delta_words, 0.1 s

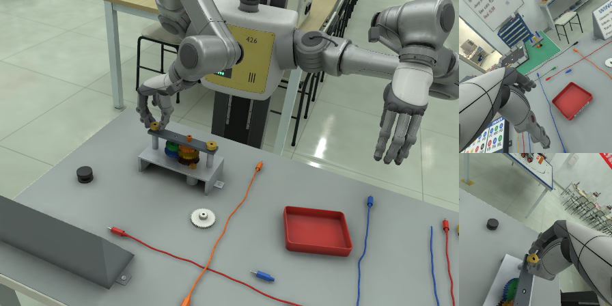R -123 522 768, 0 100 1, -86 0 51, 16, tips 16 34 134, 26 67 136, 6 67 135, -11 43 67. L 349 402 614, 0 100 0, 27 0 96, 104, tips 9 10 133, 25 -112 135, 6 -113 135, -11 -113 131. Camera 648, 7 61 79, 99 -11 0

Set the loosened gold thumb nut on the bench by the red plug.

R left 1 away 1 ccw 28 close 15t501515496i499492497m500493497r500500497 L right 0
